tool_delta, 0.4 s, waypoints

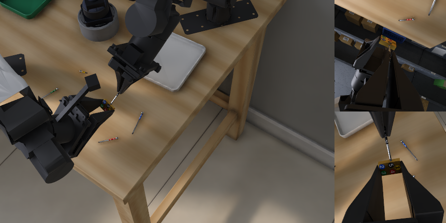R -154 789 501, 50 69 52, 66 7 -74, 30. L -115 761 529, -57 69 -45, 77 27 -58, 4. Camera 1676, -3 85 53, 100 3 0

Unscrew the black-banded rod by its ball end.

R499500500500499499490 L499497502500501397496
